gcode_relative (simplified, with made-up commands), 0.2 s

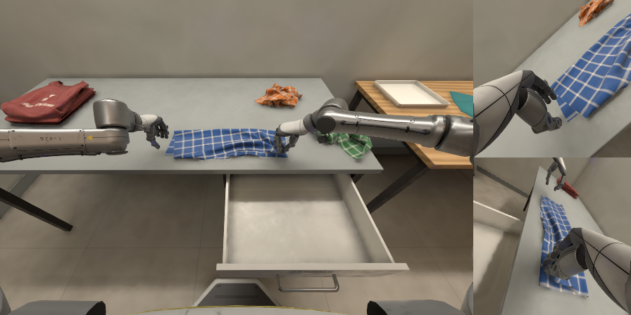R 632 -183 843, 2 5 -100, 38 92 6, 0, tips 17 41 135, 26 54 136, 6 54 136, -12 52 131. L 648 299 879, 5 -1 -100, -98 17 -5, 40, tips 14 -22 134, 25 -79 136, 6 -79 135, -11 -79 131. Base. Head 0 49. Camera 134 0 1364, 66 0 -75, 0 -100 0

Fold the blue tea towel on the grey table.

T1 G91 G1 X-3.7 Y-0.1 Z-11.6 A-1.0 B0.8 C1.9 S0.0
T2 G91 G1 X0.0 Y0.0 Z0.0 A0.0 B0.0 C0.0 S40.1
